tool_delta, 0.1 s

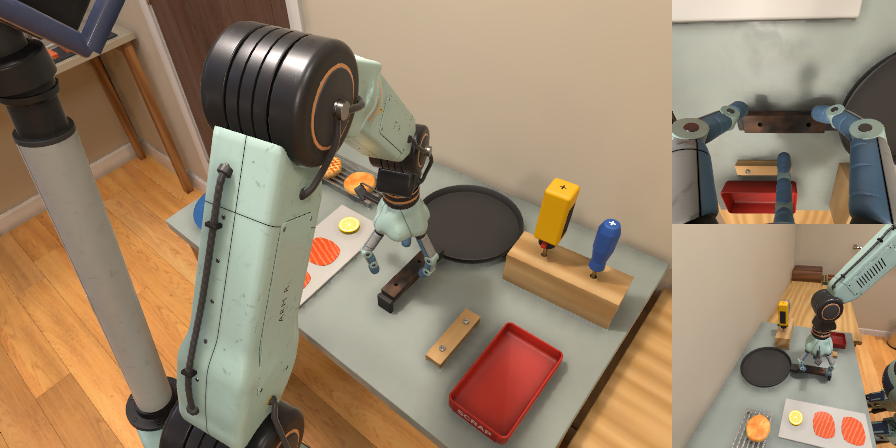R 41 693 591, 0 100 -1, 96 0 28, 79, tips 0 -54 147, 38 22 147, -39 23 147. Base. Camera 768, -8 70 71, 99 12 0

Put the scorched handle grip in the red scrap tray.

R500500500500500499489t500509500i496498500m504497500
